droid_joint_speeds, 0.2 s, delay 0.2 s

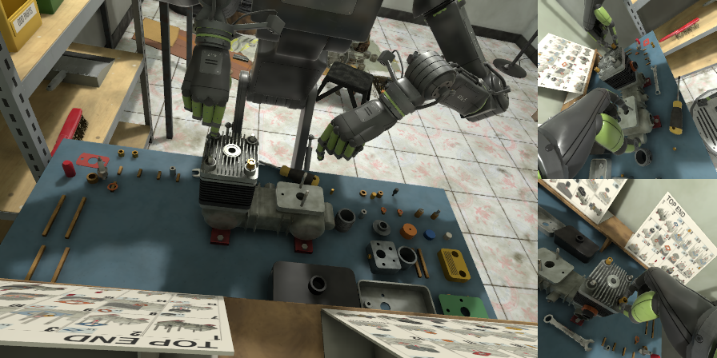R joints 76 61 -85 141 41 -83 81, 393 -184 226, 4 1 -100, 100 2 4, 0, tips 15 37 124, 16 59 125, 7 45 63, -10 43 56, -22 42 50. L joints 40 40 -47 124 67 -77 -8, 370 73 182, 0 0 -100, -31 95 0, 39, tips 15 -10 124, 15 -84 125, 7 -43 74, -10 -40 66, -21 -39 60. Torso joints 459. Base. Camera 892 -154 662, -66 13 -74, -1 98 18

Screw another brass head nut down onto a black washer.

[0.00, -0.03, 0.00, -0.02, 0.01, -0.03, 0.02, 1.00, 0.000, 0.000, 0.000, 0.000, 0.000, 0.000, 0.000, 0.000, 0.000, 0.000, 0.000, 0.000, 0.000, 0.000, 0.000, 0.00, 0.00, 0.00, 0.00, 0.00, 0.00, 0.00, 0.59, 0.000, 0.000, 0.000, 0.000, 0.000, 0.000, 0.000, 0.000, 0.000, 0.000, 0.000, 0.000, 0.000, 0.000, 0.000, 0.000, 0.000, 0.000, 0.00]
